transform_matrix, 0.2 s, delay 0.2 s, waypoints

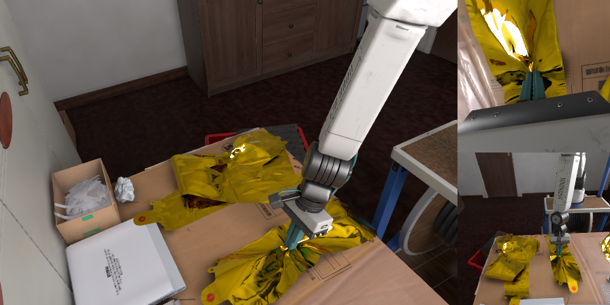R 689 -196 15, 32 2 -95, 6 -100 0, 2. Camera 975 162 688, -29 -70 -65, -90 44 -7
matrix: 0.946 0.063 0.317 0.689 0.061 -0.998 0.015 -0.196 0.317 0.005 -0.948 0.015; gripper: 0.002

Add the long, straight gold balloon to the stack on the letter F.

matrix: 0.947 0.061 0.315 0.689 0.058 -0.998 0.020 -0.197 0.316 -0.001 -0.949 0.012; gripper: 0.004
